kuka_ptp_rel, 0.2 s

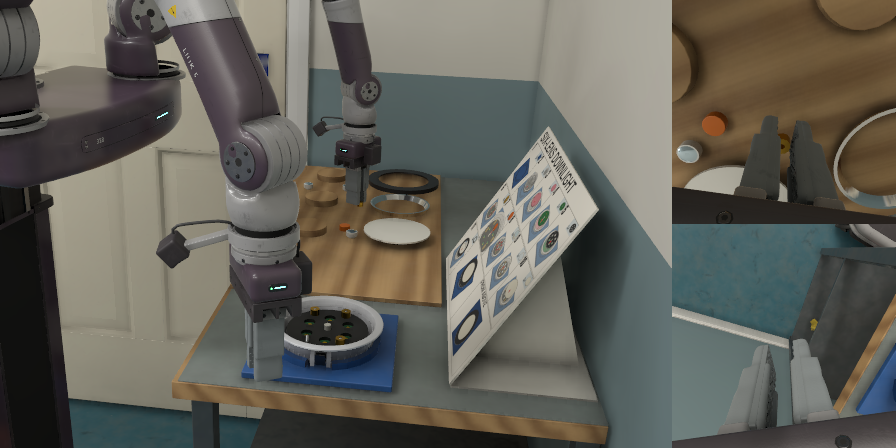R joints 18 39 32 78 1 31 -55, 474 -320 138, 1 0 -100, -60 80 0, 17. L joints 41 58 15 90 2 17 -64, 373 458 57, 1 0 -100, 37 93 0, 13. Torso joints 807. Base. Camera 718 -951 553, -25 90 -36, 96 28 4

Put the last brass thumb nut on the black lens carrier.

R: PTP_REL {A1 0.07, A2 0.11, A3 -0.08, A4 -0.15, A5 -0.04, A6 0.13, A7 -0.03}
L: PTP_REL {A1 -5.60, A2 -4.33, A3 2.21, A4 5.45, A5 0.24, A6 -3.32, A7 4.69}
L: GRIP(7.5)
